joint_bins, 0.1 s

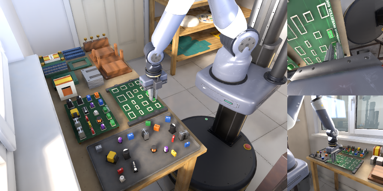R joints 30 42 112 0 26 72, 357 -170 36, 0 0 -100, -98 20 0, 11. Torso joints 487. Base. Camera 832 337 655, -48 -58 -66, -76 65 -2

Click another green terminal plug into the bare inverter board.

128 132 127 128 124 128 0 128 128 128 128
